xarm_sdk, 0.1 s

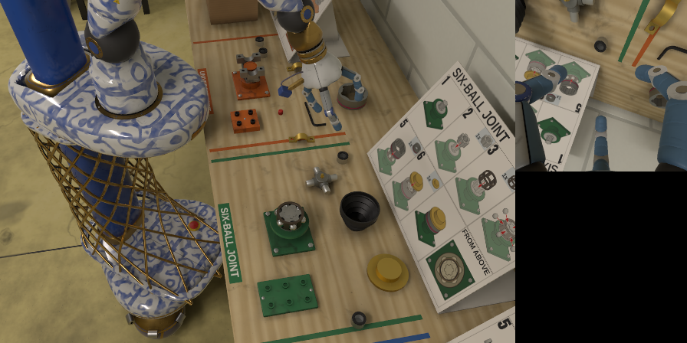R 519 182 142, 43 11 -90, -38 92 -7, 93, tips 0 -55 147, 48 27 147, -47 27 147. Base. Camera 751 -594 867, -32 56 -77, 87 49 0
arm.set_servo_cartesian([518.6, 182.1, 142.2, -175.8, 25.9, -155.9])
arm.set_gripper_position(559)
arm.move_thumb(0.0, -54.8, 146.6)
arm.move_index(47.6, 27.4, 146.9)
arm.move_middle(-47.2, 27.2, 146.6)
base.move(0.0, 0.0, 0.0)

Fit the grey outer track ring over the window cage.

arm.set_servo_cartesian([509.2, 233.3, 135.9, -178.0, 25.6, -159.4])
arm.set_gripper_position(563)
arm.move_thumb(0.0, -54.6, 146.6)
arm.move_index(47.4, 27.0, 146.7)
arm.move_middle(-47.6, 27.4, 146.6)
base.move(0.2, 0.0, 0.0)
